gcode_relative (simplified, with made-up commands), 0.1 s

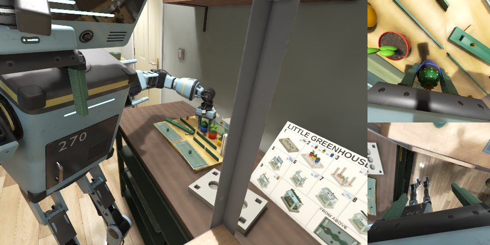R 367 -228 466, 0 0 -100, 0 -100 0, 110. L 256 657 45, 0 0 -100, -100 0 0, 51. Base. Camera 657 -350 600, -43 79 -44, 86 50 7

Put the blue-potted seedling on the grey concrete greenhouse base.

T2 G91 G1 X0.4 Y-0.2 Z9.4 A0.0 B0.0 C0.0 S48.0
